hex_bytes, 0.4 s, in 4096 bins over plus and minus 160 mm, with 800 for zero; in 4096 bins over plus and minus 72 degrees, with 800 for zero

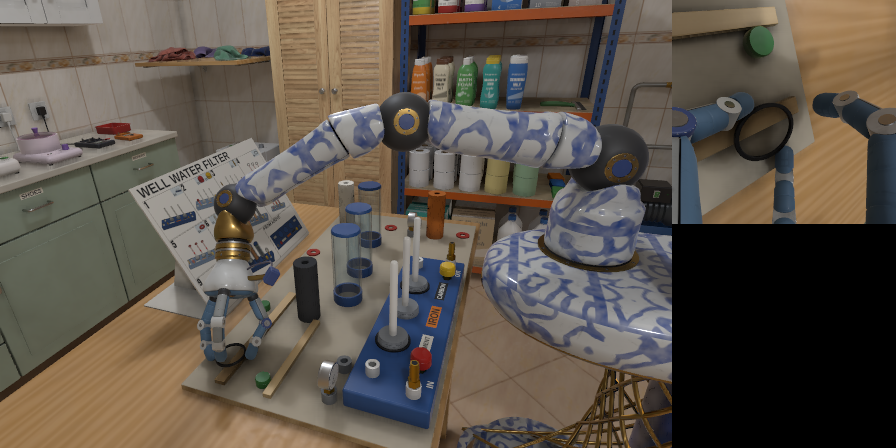R -194 462 540, -1 77 -64, -87 -32 -36, 56, tips 0 -36 146, 30 18 146, -31 18 146. Base. Camera 1308, -2 41 91, 100 4 0

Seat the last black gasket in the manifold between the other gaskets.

A897874F38CB8077789E9800800800800800800800800800800800800
